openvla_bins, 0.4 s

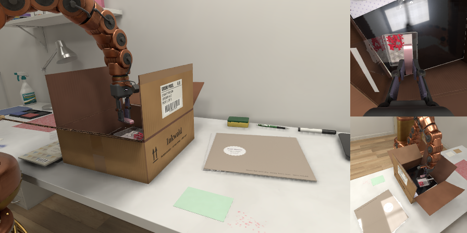R -201 1 904, 4 96 27, -66 23 -71, 18. Camera 374, -5 -96 -29

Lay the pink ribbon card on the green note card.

131 94 112 145 130 108 41
